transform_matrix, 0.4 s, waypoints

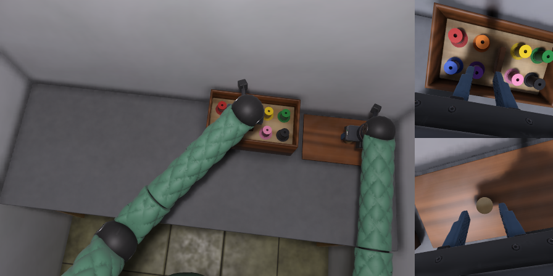R 740 -624 75, 21 -3 -98, -14 -99 0, 51. L 785 -231 179, 29 -5 -96, -16 -99 0, 34. Camera 363 -103 1288, 30 -1 -95, -2 -100 1
right matrix: 0.969 -0.136 0.207 0.740 -0.133 -0.991 -0.026 -0.624 0.208 -0.002 -0.978 0.075; gripper: 0.051
left matrix: 0.945 -0.159 0.285 0.785 -0.151 -0.987 -0.050 -0.231 0.289 0.004 -0.957 0.179; gripper: 0.034

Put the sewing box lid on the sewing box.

right matrix: 0.970 -0.128 0.205 0.746 -0.125 -0.992 -0.023 -0.624 0.206 -0.003 -0.978 0.043
left matrix: 0.907 -0.221 0.360 0.731 -0.203 -0.975 -0.087 -0.083 0.370 0.006 -0.929 0.178
